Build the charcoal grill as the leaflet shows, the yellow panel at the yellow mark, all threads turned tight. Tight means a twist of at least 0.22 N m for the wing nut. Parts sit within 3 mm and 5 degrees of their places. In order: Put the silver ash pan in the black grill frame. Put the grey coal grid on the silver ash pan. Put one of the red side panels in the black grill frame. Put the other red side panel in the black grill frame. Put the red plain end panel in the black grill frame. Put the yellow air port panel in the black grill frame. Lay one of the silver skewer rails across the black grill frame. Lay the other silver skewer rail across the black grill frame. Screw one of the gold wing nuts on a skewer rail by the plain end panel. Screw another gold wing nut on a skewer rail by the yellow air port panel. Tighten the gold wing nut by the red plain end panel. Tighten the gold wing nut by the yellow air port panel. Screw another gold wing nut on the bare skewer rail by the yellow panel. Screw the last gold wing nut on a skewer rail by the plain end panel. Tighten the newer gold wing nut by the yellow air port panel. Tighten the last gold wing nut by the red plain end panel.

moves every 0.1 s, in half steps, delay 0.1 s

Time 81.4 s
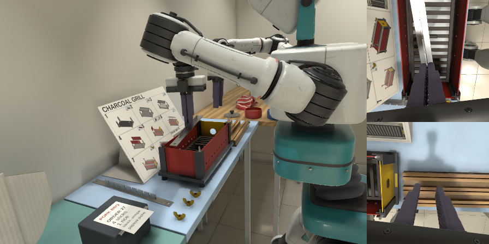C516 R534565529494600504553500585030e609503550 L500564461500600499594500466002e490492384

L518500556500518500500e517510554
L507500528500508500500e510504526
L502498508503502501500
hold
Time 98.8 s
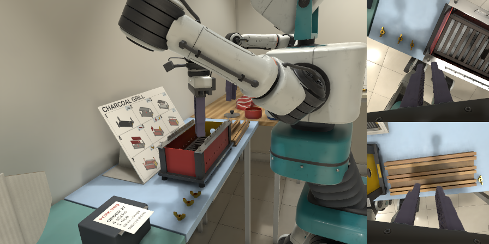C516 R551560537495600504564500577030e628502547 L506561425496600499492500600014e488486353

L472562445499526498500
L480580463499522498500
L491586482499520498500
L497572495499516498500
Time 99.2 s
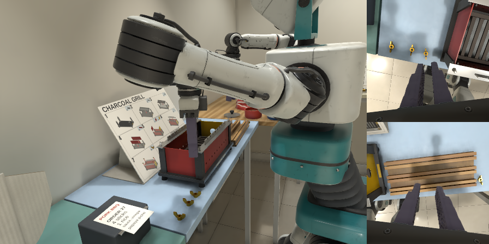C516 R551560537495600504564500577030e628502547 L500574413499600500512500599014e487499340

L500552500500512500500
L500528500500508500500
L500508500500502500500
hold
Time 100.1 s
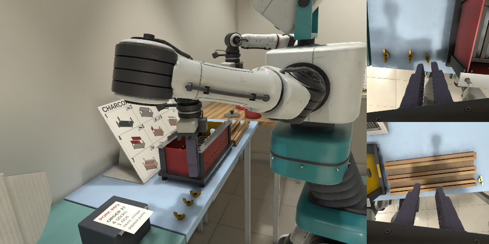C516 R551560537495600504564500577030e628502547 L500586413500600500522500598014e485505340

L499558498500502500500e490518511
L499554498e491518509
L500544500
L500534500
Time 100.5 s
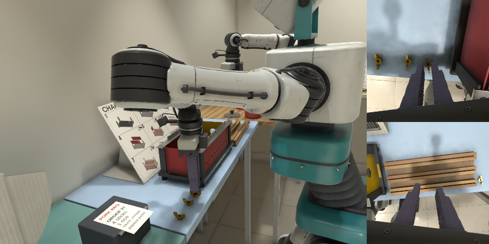C516 R551560537495600505564500577030e628502547 L500599412500600500523500597014e483508343

L500518500e496516502
hold
hold
hold
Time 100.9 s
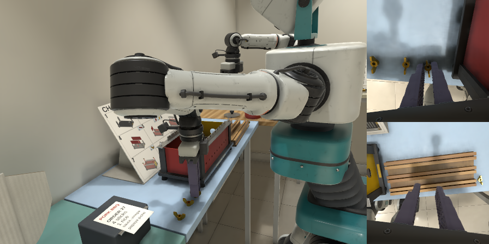C516 R551560537495600504564500577030e628502547 L500602412500600500523500597014e482511344

L500500500500500500485
hold
hold
hold
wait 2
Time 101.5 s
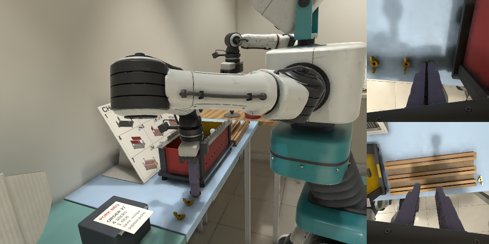C516 R551560537495600504564500577030e628502547 L500602412500600500523500597002e482511344

L500476500500504500500
L499450503500510500500
L496432506500520500500
L491426513500532500500
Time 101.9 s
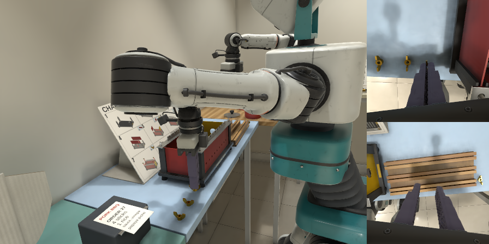C516 R551560537495600504564500577030e628502547 L500595413500600500528500596002e483509342

L485440520500536500500
L479458525499536498500
L472464535499538498500e495476531
L466460545500538500500
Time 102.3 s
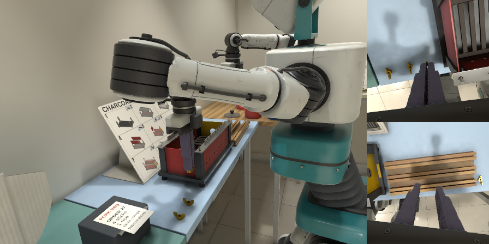C516 R551560537495600505564500577030e628502547 L496582418501600500553500585002e483504344

L463458548501536502500
L465458548501536502500
L464458546500538500500
L464460546500538500500
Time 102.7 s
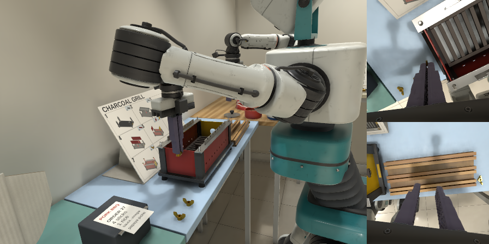C516 R551560537495600505564500577030e628502547 L488573428500600500575500566002e482499352

L470466539501536502500
L474472534501536502500
L469478541501536502500e498488538
L460482550500536500500
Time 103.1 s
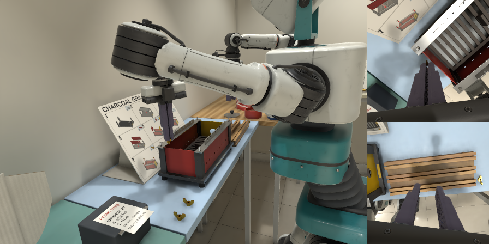C516 R551560537495600505564500577030e628502547 L481565437500600500591500542002e481497361

L461492549500528500500
L469504541501520502500
L482504524501512502500
hold
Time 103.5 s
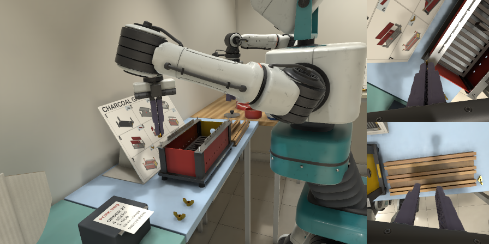C516 R551560537495600505564500577030e628502547 L474564447500600499597500524002e480497371

hold
L499500498
hold
hold
L503504483
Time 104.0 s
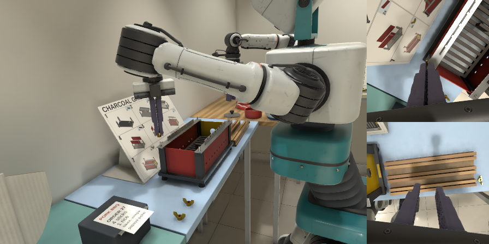C516 R551560537495600504564500577030e628502547 L473564447500600500597500523002e479497372

L506508471
L504508476
L501508488
L501508497
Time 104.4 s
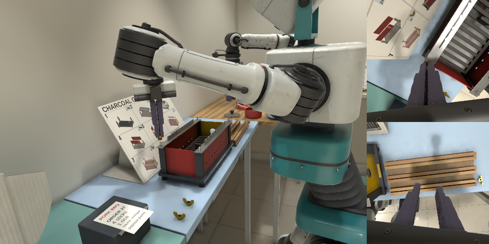C516 R551560537495600504564500577030e628502547 L474566443500600500597500523002e479498368

L500506500
L500508500
L500510500
L500510500
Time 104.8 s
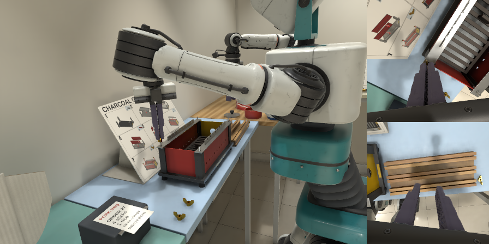C516 R551560537495600504564500577030e628502547 L474567442500600500597500523002e479499367

L500512500
L500512500
L500508500
hold
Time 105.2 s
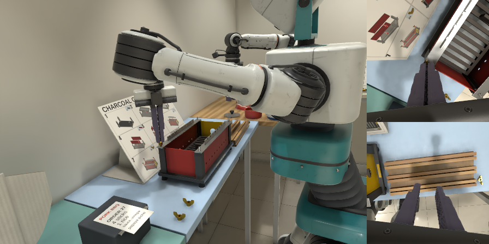C516 R551560537495600504564500577030e628502547 L474570442500600500597500523002e479500368

hold
R508508512500524500485
R519516526499550498500
R528524536497568499500
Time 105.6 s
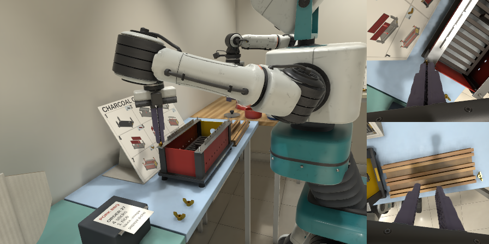C516 R552561539496600505574500568030e628502547 L474570442500600500597500523002e479500367

R530526541497580499500
R531528543499586498500e524512500
R533528542500588500500e523510498
R533528542498586501500e528514498
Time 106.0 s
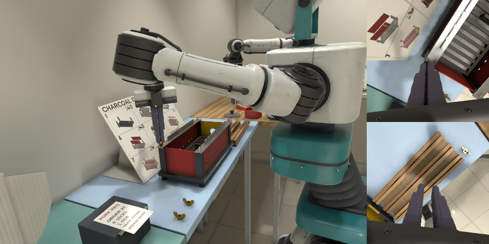C516 R559567548500600505599500512015e633506547 L474570442500600500597500523002e479500367

R533528542498586501500
R531528543498586501500
R530528541498586501500
R531528543498586501500
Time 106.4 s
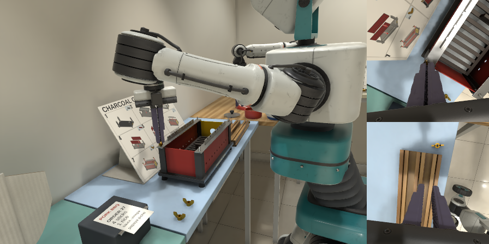C516 R566574557501600502586500448015e639510547 L474570442500600500597500523002e479500367

R531528543498586501500
R530528541500588500500e520508495
R530528541501586502500
R531526543501586502500
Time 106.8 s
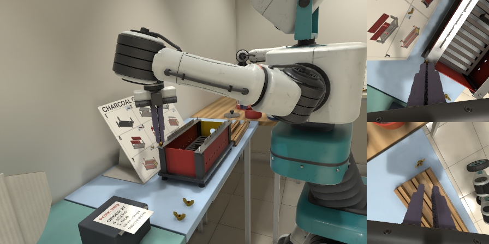C516 R573580566502600500535500406015e644513546 L474570442500600500597500523002e479500367

R530526541501582502500
R523520534501566502500
R516514524501548502500
R508508512500526500500
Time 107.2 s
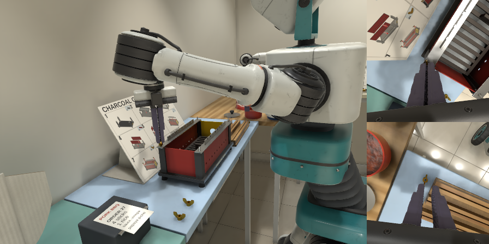C516 R579585575500600499480499402015e648517545 L474570442500600500597500523002e479500367

R502502504502508499500
hold
hold
R500500500
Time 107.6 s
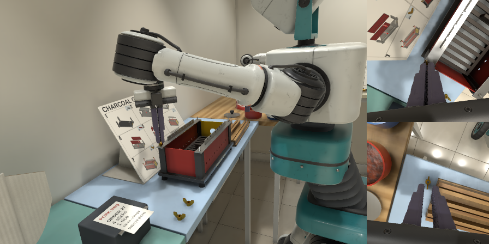C516 R580586576500600500472500404015e648517545 L474570442500600500597500523002e479500367

hold
R500504500
R498526501
R496548500498498501500
R496558500
R496556500500498500500
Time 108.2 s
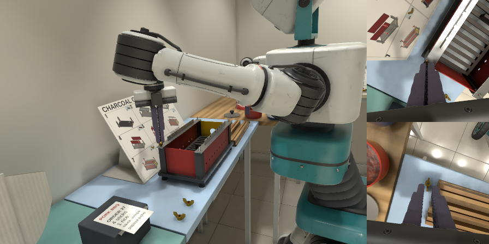C516 R579591576500600500473500404015e648518545 L474570442500600500597500523002e479500367

R498546501
R500532500
R500516500
R500506500
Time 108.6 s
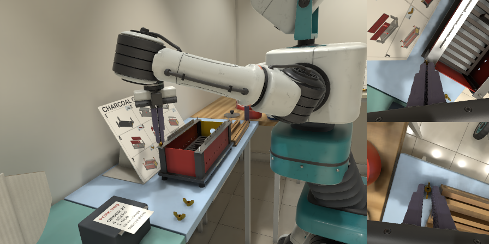C516 R579601576500600500474500403015e646519546 L474570442500600500597500523002e479500367

hold
hold
R498498501500500500485
hold
hold
